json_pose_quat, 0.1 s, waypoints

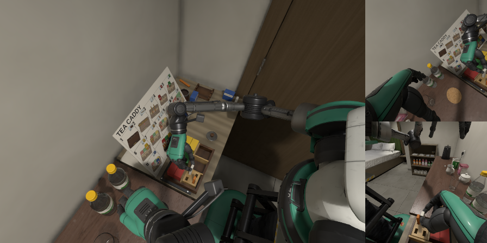R 407 -10 171, -57 5 -82, 7 100 1, 3, tips 15 34 124, 16 58 126, 6 44 67, -10 41 60, -21 40 54. L 429 205 355, 0 0 -100, -96 27 0, 96, tips 15 12 123, 21 -106 124, 4 -106 125, -13 -107 122, -28 -104 102. Base. Camera 346 254 848, 21 -53 -82, -90 -42 4
{"right": {"position": [0.407, -0.010, 0.171], "rotation": [0.298, -0.030, -0.954, -0.017], "gripper": 0.003, "thumb": [0.015, 0.034, 0.124], "index": [0.016, 0.058, 0.126], "middle": [0.006, 0.044, 0.067], "ring": [-0.010, 0.041, 0.060], "little": [-0.021, 0.040, 0.054]}, "left": {"position": [0.429, 0.205, 0.355], "rotation": [0.002, -0.604, 0.797, 0.001], "gripper": 0.096, "thumb": [0.015, 0.012, 0.123], "index": [0.021, -0.106, 0.124], "middle": [0.004, -0.106, 0.125], "ring": [-0.013, -0.107, 0.122], "little": [-0.028, -0.104, 0.102]}, "base": [0.000, 0.000, 0.000]}

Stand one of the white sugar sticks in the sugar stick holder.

{"right": {"position": [0.415, 0.005, 0.149], "rotation": [0.323, -0.005, -0.946, -0.014], "gripper": 0.000, "thumb": [0.015, 0.043, 0.122], "index": [0.017, 0.049, 0.123], "middle": [0.006, 0.044, 0.064], "ring": [-0.010, 0.042, 0.058], "little": [-0.021, 0.041, 0.052]}, "left": {"position": [0.429, 0.204, 0.356]}}
